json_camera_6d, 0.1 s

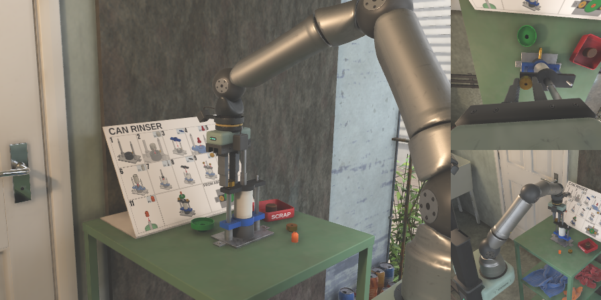R 8 70 1098, 0 98 20, 63 -16 76, 26. Camera 450, 1 -98 -20
{"arm": {"position": [0.008, 0.070, 1.098], "rotation": [-0.773, -0.133, 0.620, 0.634, -0.156, 0.757], "gripper": 0.026}}

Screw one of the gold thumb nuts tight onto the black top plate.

{"arm": {"position": [0.008, 0.070, 1.097], "rotation": [-0.772, -0.133, 0.621, 0.635, -0.155, 0.756], "gripper": 0.000}}
